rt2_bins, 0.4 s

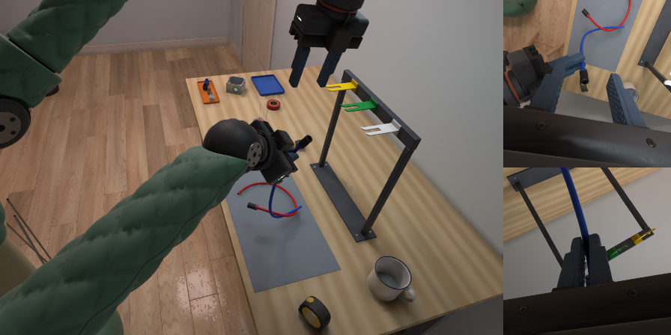R 631 584 357, 9 81 -58, -87 34 35, 7. L 622 624 510, -15 -4 -99, 57 81 -12, 48. Camera 836 137 790, -40 59 -70, 80 60 5

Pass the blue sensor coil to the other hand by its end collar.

0 129 135 172 149 103 149 255 134 124 144 131 130 125 143
